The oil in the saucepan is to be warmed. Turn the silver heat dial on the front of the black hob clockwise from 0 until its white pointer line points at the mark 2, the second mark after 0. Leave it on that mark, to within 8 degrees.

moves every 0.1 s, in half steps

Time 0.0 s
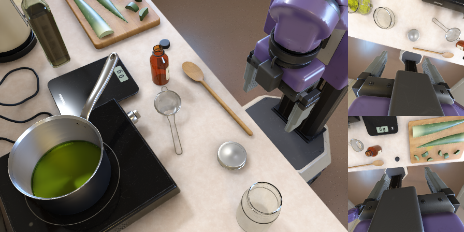C556 R473611446500600500443500582094e536602477 L542620335500600500443500582094e608604369

hold
R500494500 L500494500e500494500
R500480500e500480500 L500480500e500480500
R500462500e500464500 L500462500e500464500
R500444500e500452500 L500444500e496454500
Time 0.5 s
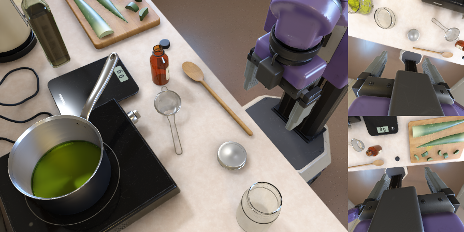C556 R473609446500600500443500582094e536600477 L542618335500600500443500582094e608602369

R500434500e500444500 L500434500e491450500
R500434500e500440500 L500434500e496444500
R500442500e500438500 L500444500e504436500
R500460500e500456500 L500462500e507450501
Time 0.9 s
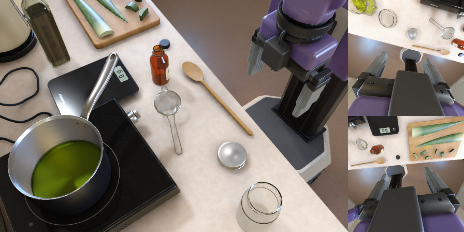C556 R473599446499600500443500582094e536590477 L542607335500600500443500582094e607593369

hold
hold
hold
L500500500
